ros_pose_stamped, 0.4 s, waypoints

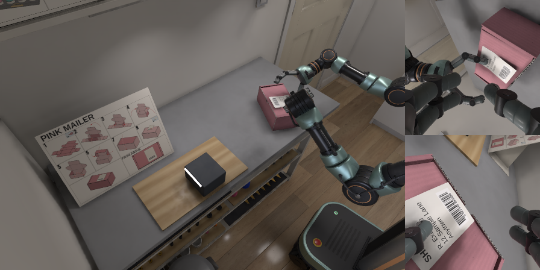R 651 -30 140, 35 81 -47, 71 10 70, 83, tips 0 -52 145, 12 48 147, -12 48 147. L 534 96 229, 27 -76 -59, 44 65 -62, 24, tips 0 21 146, 12 -20 146, -12 -20 146. Base. Camera 282 917 913, 44 -48 -76, -73 -68 0
right_pose: {position: {x: 0.6515, y: -0.0302, z: 0.1399}, orientation: {x: -0.435, y: -0.738, z: -0.512, w: 0.063}}
right_gripper: {position: 0.0826}
right_thumb: {thumb_x: 0.0000, thumb_y: -0.0519, thumb_z: 0.1448}
right_index: {index_x: 0.0115, index_y: 0.0478, index_z: 0.1468}
right_middle: {middle_x: -0.0115, middle_y: 0.0478, middle_z: 0.1467}
left_pose: {position: {x: 0.5342, y: 0.0959, z: 0.2291}, orientation: {x: 0.149, y: 0.880, z: -0.392, w: 0.222}}
left_gripper: {position: 0.0239}
left_thumb: {thumb_x: 0.0000, thumb_y: 0.0210, thumb_z: 0.1457}
left_index: {index_x: 0.0115, index_y: -0.0201, index_z: 0.1462}
left_middle: {middle_x: -0.0115, middle_y: -0.0199, middle_z: 0.1464}
base: {forward: 0.0000, left: 0.0000, turn_left: 0.000}

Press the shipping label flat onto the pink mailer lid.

right_pose: {position: {x: 0.6713, y: -0.0006, z: 0.1545}, orientation: {x: -0.437, y: -0.738, z: -0.511, w: 0.057}}
right_gripper: {position: 0.0841}
right_thumb: {thumb_x: 0.0000, thumb_y: -0.0515, thumb_z: 0.1459}
right_index: {index_x: 0.0115, index_y: 0.0477, index_z: 0.1468}
right_middle: {middle_x: -0.0115, middle_y: 0.0478, middle_z: 0.1469}
left_pose: {position: {x: 0.5346, y: 0.0955, z: 0.2290}, orientation: {x: 0.150, y: 0.880, z: -0.392, w: 0.222}}
left_gripper: {position: 0.0240}
left_thumb: {thumb_x: 0.0000, thumb_y: 0.0215, thumb_z: 0.1457}
left_index: {index_x: 0.0115, index_y: -0.0202, index_z: 0.1461}
left_middle: {middle_x: -0.0115, middle_y: -0.0200, middle_z: 0.1464}
base: {forward: 0.0001, left: 0.0000, turn_left: 0.000}
